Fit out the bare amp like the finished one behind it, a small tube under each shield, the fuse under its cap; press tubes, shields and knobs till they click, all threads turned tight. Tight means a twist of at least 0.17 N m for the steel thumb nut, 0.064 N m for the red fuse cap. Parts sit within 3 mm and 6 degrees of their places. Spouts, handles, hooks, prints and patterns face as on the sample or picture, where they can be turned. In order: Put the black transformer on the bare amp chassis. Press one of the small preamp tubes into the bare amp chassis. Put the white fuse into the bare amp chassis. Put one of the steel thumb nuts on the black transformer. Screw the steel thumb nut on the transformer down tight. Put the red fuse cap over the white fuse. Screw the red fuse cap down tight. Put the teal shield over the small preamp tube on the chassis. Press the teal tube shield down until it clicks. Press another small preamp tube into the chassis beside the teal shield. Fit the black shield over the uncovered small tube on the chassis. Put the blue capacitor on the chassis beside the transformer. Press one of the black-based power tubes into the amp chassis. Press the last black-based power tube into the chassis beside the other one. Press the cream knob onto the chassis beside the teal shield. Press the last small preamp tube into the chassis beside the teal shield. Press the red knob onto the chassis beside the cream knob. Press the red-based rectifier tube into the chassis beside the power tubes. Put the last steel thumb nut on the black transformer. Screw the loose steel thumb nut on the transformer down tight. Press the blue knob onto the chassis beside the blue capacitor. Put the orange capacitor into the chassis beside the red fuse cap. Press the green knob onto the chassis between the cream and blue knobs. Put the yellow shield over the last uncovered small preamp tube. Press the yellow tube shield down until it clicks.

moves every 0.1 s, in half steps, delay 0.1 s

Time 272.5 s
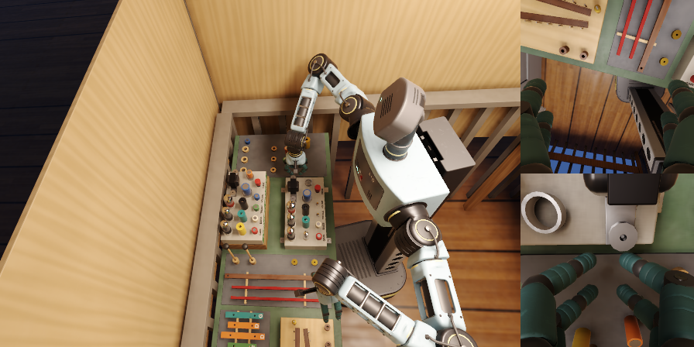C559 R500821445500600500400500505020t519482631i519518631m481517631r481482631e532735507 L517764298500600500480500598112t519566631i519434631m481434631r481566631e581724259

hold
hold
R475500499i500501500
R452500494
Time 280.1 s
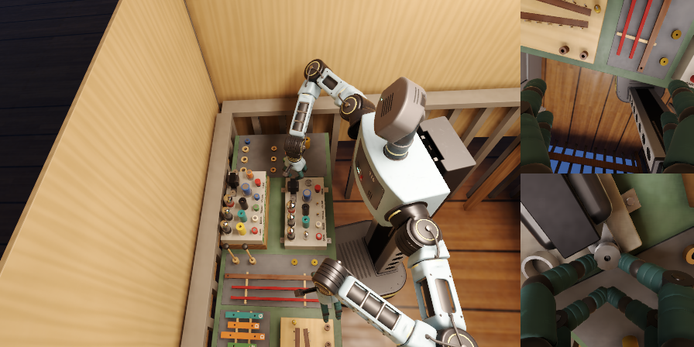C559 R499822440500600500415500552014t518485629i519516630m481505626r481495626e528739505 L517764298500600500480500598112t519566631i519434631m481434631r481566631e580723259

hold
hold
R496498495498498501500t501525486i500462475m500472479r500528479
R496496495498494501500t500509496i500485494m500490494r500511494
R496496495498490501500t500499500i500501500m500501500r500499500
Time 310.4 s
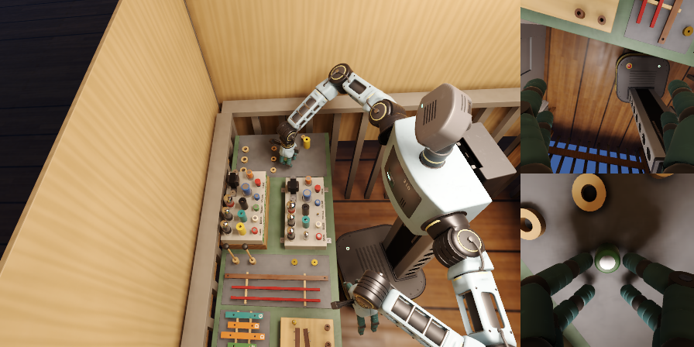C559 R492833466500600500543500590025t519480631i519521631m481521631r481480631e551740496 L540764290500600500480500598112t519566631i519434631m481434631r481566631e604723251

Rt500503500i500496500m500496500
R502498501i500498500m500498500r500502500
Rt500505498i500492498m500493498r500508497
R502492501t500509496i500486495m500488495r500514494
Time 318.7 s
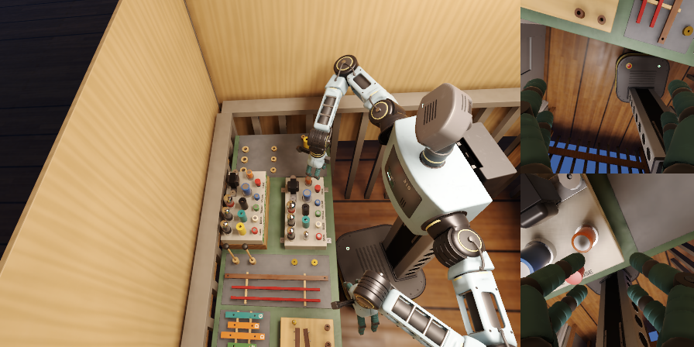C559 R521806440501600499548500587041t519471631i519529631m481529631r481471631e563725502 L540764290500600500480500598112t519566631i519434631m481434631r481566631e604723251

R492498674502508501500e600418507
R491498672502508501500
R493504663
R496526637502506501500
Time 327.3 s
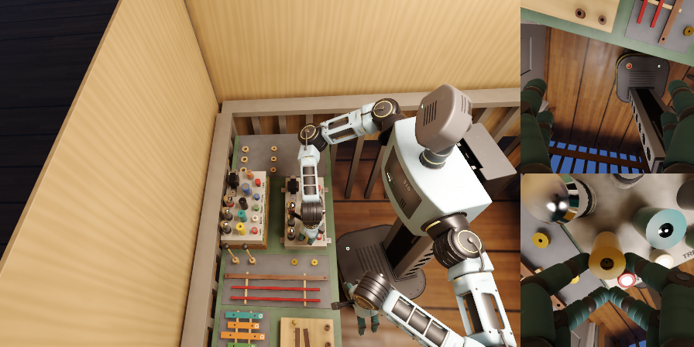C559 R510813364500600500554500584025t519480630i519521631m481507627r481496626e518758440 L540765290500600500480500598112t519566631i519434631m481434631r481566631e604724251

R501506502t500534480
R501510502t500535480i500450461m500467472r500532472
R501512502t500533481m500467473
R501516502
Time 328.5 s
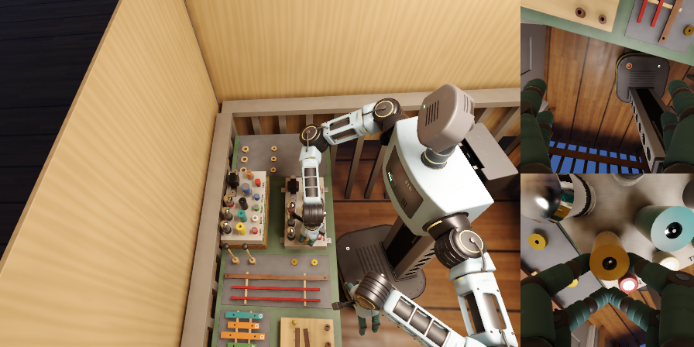C559 R511815363498600501554500584022t519482629i519521631m481506626r481497625e518759439 L541765290500600500480500598112t519566631i519434631m481434631r481566631e604723251

R497490505t500509497i500484495m500490495r500510495
R499492504t500499500i500501500m500501500r500499500
R501492504t500497500i500503500m500503500r500497500
Rt500496500i500504499m500504500r500495500
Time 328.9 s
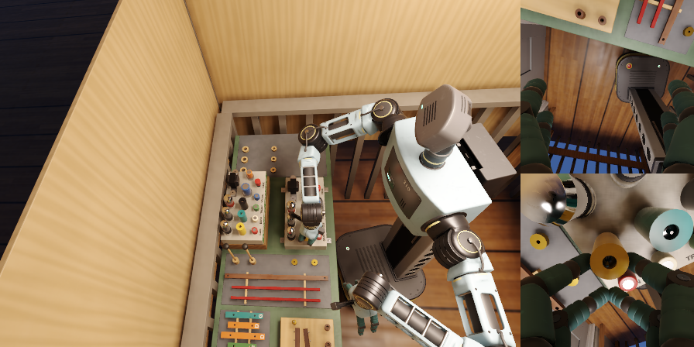C559 R510814364500600501554500584028t519479629i519524632m481508627r481494626e518758440 L540765290500600500480500598112t519566631i519434631m481434631r481566631e604724251

R501494504t500491501i500506499m500514502r500484503
R501492504t500490502m500516504r500482504
R501484502t500496502i500502500m500514504r500484504
R501474502m500509502r500490502
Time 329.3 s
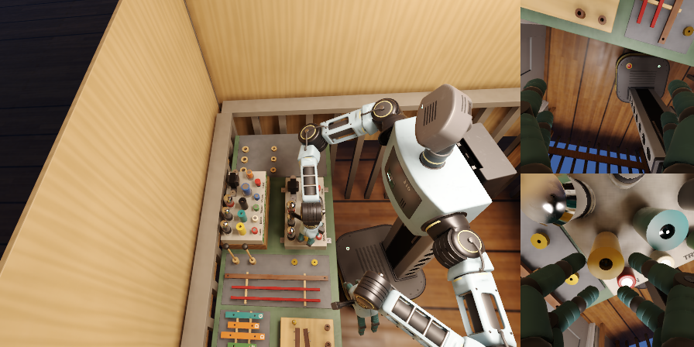C559 R510813364500600500554500584042t519470631i519529631m481522630r481479630e518758440 L540764290500600500480500598112t519566631i519434631m481434631r481566631e604724251

R502464501m500505501r500494501
R503460503t499505500i500495500m500496501r500503501
R501468504t499505500m500496501r500504501
R501480504t500505500i500495500m500495500
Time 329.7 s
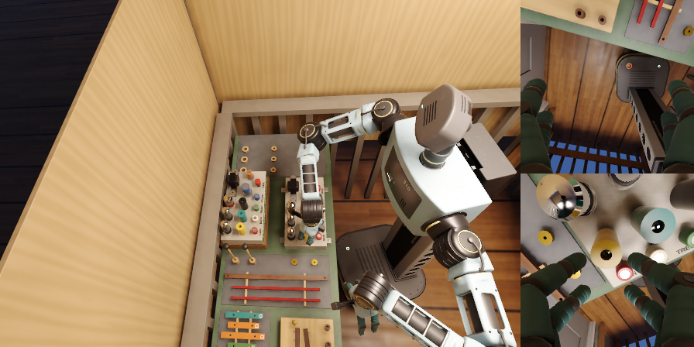C559 R510808364500600500554500584036t519474631i519526631m481524631r481475631e517756440 L540765290500600500480500598112t519566631i519434631m481434631r481566631e604724251

R501490504t500505500i500495500m500495500r500505500
R501494502t500505500i500495500m500494500r500506500
R501496502t500505500i500495500
Rt500505500i500495500m500495500r500505500
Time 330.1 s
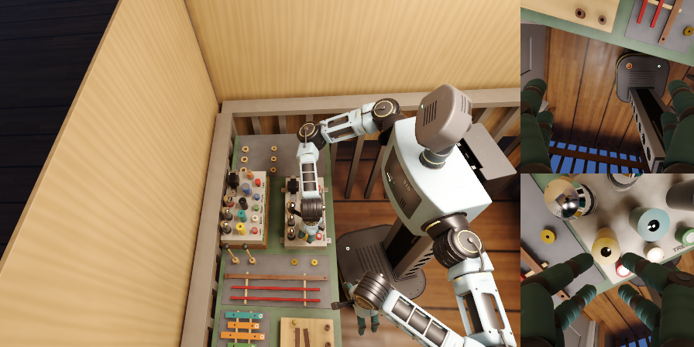C559 R510806364500600500554500584023t518481631i519520631m481518631r481482631e517755440 L540765290500600500480500598112t519566631i519434631m481434631r481566631e604723251

Rt500505500i500495500m500494500r500505500
Rt500505500i500495500r500505500
Rt500505500i500495500m500495500r500505500
Rt500505500i500495500m500494500r500505500
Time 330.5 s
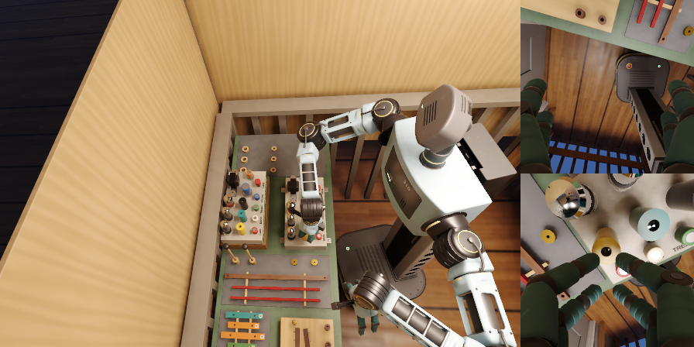C559 R510806364500600500554500584011t518487631i519514631m481512631r481488631e517755440 L540765290500600500480500598112t519566631i519434631m481434631r481566631e604723251

Rt500505500i500495500r500505500
R502502501t500505500i500495500m500494500r500505500
R503508503t500505500i500495500m500495500r500505500
R503512503t500504500i500495500r500504500
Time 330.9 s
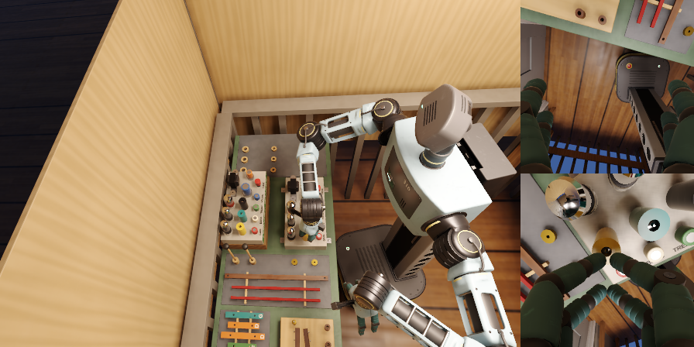C559 R510806364500600500554500584000t518493631i519509631m481507632r481492632e517755440 L540765290500600500480500598112t519566631i519434631m481434631r481566631e604723251

R501514504i500495500
R501514502t500508496i500489495m500487494r500513494
R501514502t500506497i500492496m500490495r500510495
R502514501t500504498i500496498m500494497r500506497
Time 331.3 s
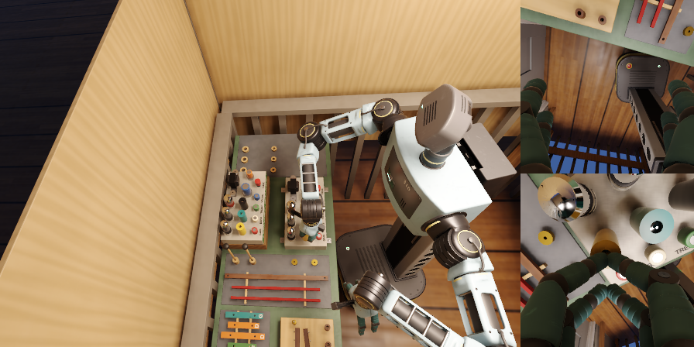C559 R510808364500600500554500584000t518495631i519507631m481505632r481494632e517756440 L540765290500600500480500598112t519566631i519434631m481434631r481566631e604723251

R502516501t500507497i500491496m500489495r500511495
R501520502t500519489i500472482m500470480r500530480
R501524502t500530478i500459464m500457461r500543461
R499528502t500532474i500456458m500455454r500545454
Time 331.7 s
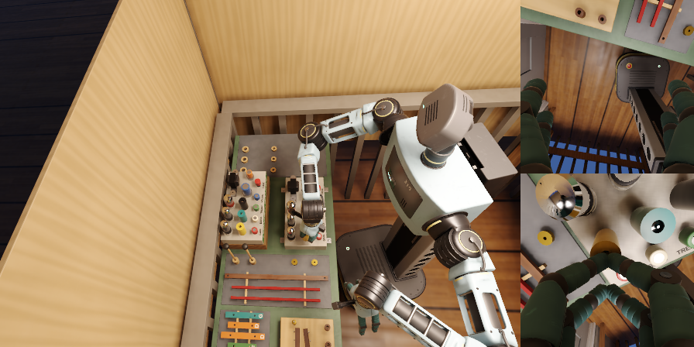C559 R510809364499600501554500584000t518496630i519506630m481504631r481495631e517756439 L541764290500600500480500598112t519566631i519434631m481434631r481566631e604723251

R499532502t500532475r500545455
R499534502
R498538501i500458460
R496502499499500498500i500458461
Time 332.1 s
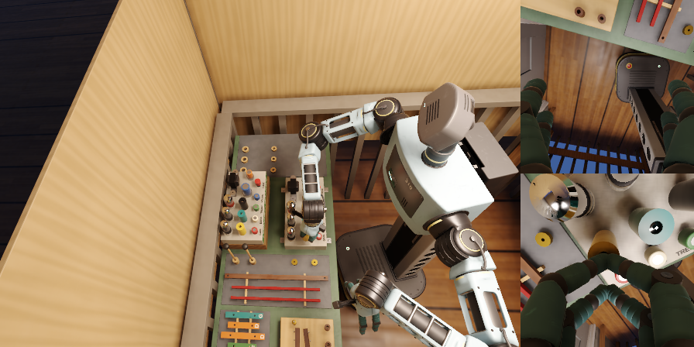C559 R511810364498600501555500584000t519497629i519505628m481504631r481495631e517756439 L541764290500600500480500598112t519566631i519434631m481434631r481566631e604723251

R498500499t500531476i500458462
hold
hold
Ri500457460
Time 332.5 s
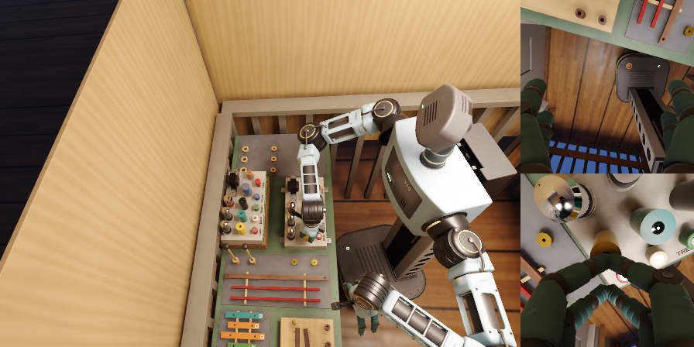C559 R510809364499600502555499584000t519497629i519506629m481504631r481495631e517756439 L540765290500600500480500598112t519566631i519434631m481434631r481566631e604724251

hold
R501502502498498499500i500457460
R501496502
R501488502
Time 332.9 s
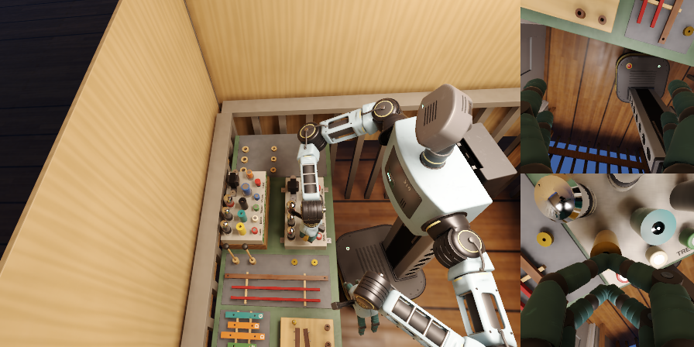C559 R510809364499600501554500584000t519497629i519506629m481504631r481495631e517756440 L540764290500600500480500598112t519566631i519434631m481434631r481566631e604724251

R499472504
R500454513498500499500t500530477m500456456r500544456
R491442538498502499500t500516491i500469480m500468477r500532477
R479436569499504498500t500476507i500513506m500510504r500490504
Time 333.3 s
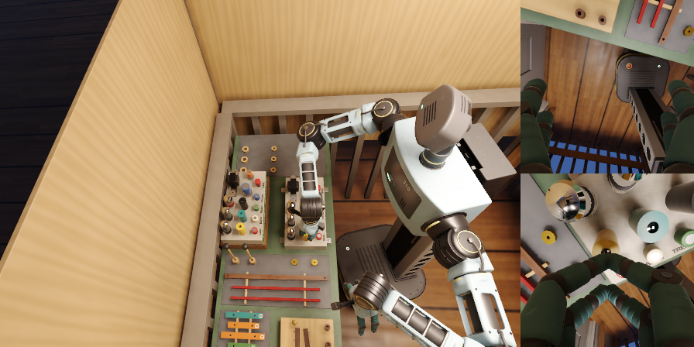C559 R509803366500600500554500584000t519497629i519506630m481504631r481495631e516754442 L540765290500600500480500598112t519566631i519434631m481434631r481566631e604724251

R466438602499508498500t500443503i500553504m500555502r500445502
R459444627499510496500i500560501m500561499r500440499 L501500504
R455448641499510496500t500458495i500550497m500551496
R454450646499510498500r500475494
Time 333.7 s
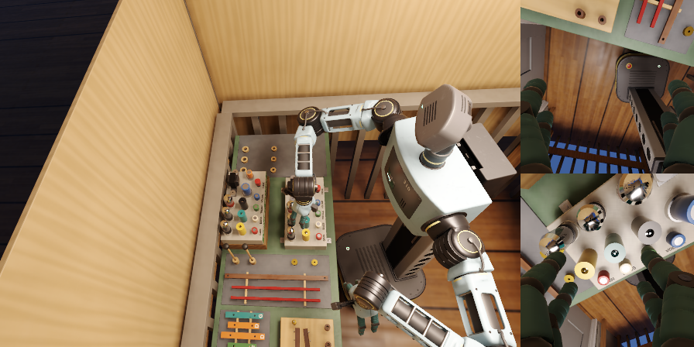C559 R503794384501600498558501581098t518442633i519556634m481556634r481444634e518749459 L540765290500600500480500598112t519566631i519434631m481434631r481566631e604724251

R455452641500510500500t500492498i500510497r500490497
R458454632502510499500
R465462607502508499500
R476472580502506499500
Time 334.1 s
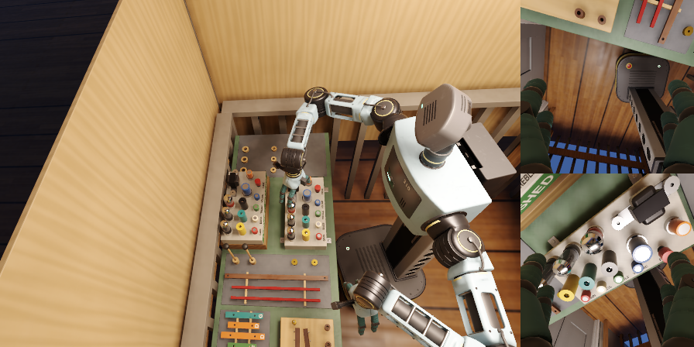C559 R496786405501600498562501578112t518434631i519566631m481566631r481434631e526743475 L540765290500600500480500598112t519566631i519434631m481434631r481566631e605724251

R485484548
hold
hold
hold
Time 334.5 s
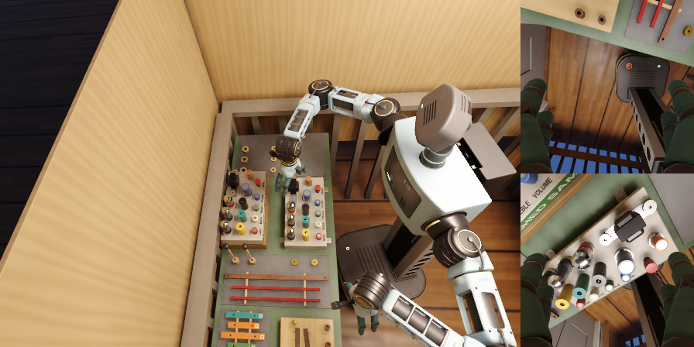C559 R494784411501600498564500577112t518434631i519566631m481566631r481434631e528741479 L540765290500600500479500598112t519566631i519434631m481434631r481566631e604724251

hold
hold
hold
hold
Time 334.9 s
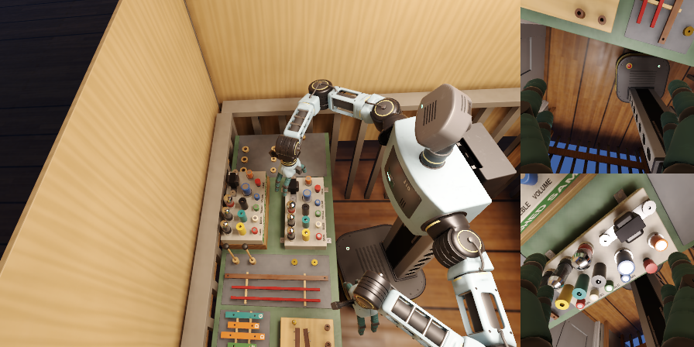C559 R494784411501600499564500577112t518434631i519566631m481566631r481434631e528741479 L540765290500600500480500598112t519566631i519434631m481434631r481566631e604724251

hold
hold
hold
hold
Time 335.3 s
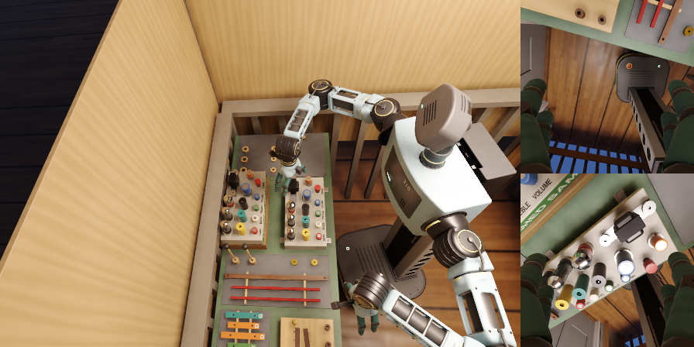C559 R494784411501600499564500577112t518434631i519566631m481566631r481434631e528741479 L540765290500600500480500598112t519566631i519434631m481434631r481566631e604724251

done
